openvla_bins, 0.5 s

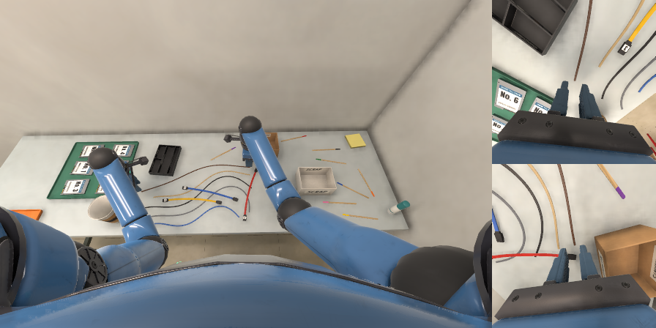R 14 -13 868, 0 51 86, 7 -86 51, 24. L -446 90 806, -4 47 88, 38 82 -42, 24. Base. Camera 1596, 0 -51 -86

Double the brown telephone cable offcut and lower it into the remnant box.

126 138 146 126 128 128 65 131 138 147 118 136 126 65 128 128 128
